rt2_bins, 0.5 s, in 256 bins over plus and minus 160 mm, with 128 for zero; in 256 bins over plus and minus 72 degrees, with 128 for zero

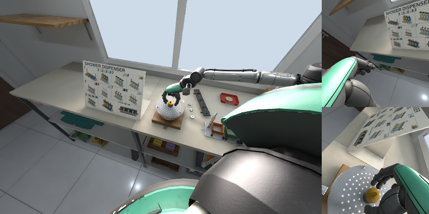R 429 -336 122, -1 -1 -100, 84 54 -1, 42, tips 15 19 125, 24 75 126, 6 76 126, -10 40 66, -21 39 59. L 380 196 391, 0 0 -100, -100 0 0, 96, tips 15 12 123, 21 -106 124, 4 -106 125, -13 -107 122, -28 -104 102. Base. Head -32 45. Camera 82 -43 555, 58 -37 -72, -53 -85 2

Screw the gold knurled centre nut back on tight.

0 128 127 127 127 129 218 143 128 128 128 128 128 128 128 127 128 128 128 128 128 128 128 128 128 128 128 128 128 0 128 128 128 128 128 128 128 128 128 128 128 128 128 128 128 128 128 128 128 128
